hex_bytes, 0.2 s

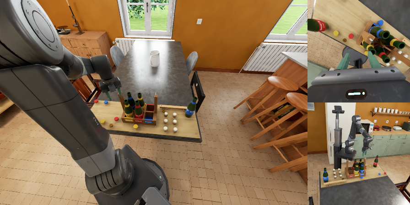R -249 468 472, 0 100 0, 87 0 49, 56. Base. Head -49 48. Camera 763, 0 74 67, 100 0 0

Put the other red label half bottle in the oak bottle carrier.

8B75CC76180080598D7DC800800800800800
